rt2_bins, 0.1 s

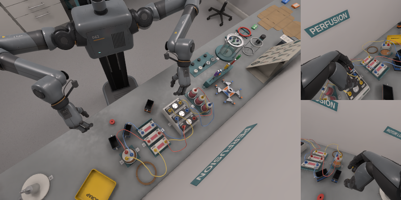R 514 -234 1106, 0 25 -97, 100 0 0, 33, tips 17 22 123, 26 71 125, 6 71 124, -13 41 67. L 509 233 1100, 0 -25 -97, -100 0 0, 32, tips 17 -23 124, 26 -72 124, 6 -71 124, -13 -41 66. Base. Camera 778 -64 1780, -35 20 -92, 38 92 6

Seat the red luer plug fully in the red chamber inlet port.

1 128 128 128 128 128 128 167 128 128 128 128 128 128 128 128 128 128 128 128 128 128 128 128 128 128 170 128 128 128 128 128 128 128 128 128 128 128 128 128 128 128
